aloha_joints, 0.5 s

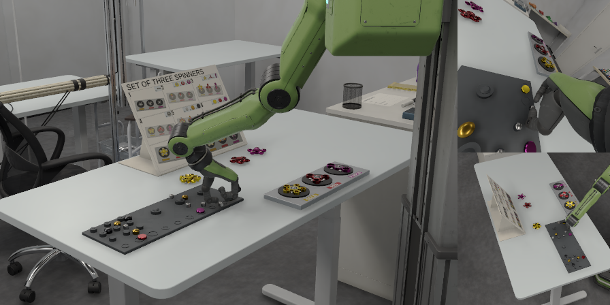R joints 17 21 44 -95 146, 331 -422 14, 0 0 -100, -93 -36 1, 7, tips 18 31 106, 18 63 108, 6 43 74, -10 40 66. Torso joints 907. Camera 283 1114 668, 2 -95 -32, -100 -2 0
[0.304, 0.361, 0.771, -1.660, 2.555, 0.07, 0.018, 0.031, 0.106, 0.018, 0.063, 0.108, 0.006, 0.043, 0.074, -0.010, 0.040, 0.066, 0.907]

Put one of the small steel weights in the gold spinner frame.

[0.327, 0.357, 0.714, -1.625, 2.559, 0.02, 0.018, 0.034, 0.106, 0.019, 0.056, 0.107, 0.006, 0.043, 0.074, -0.010, 0.040, 0.065, 0.907]
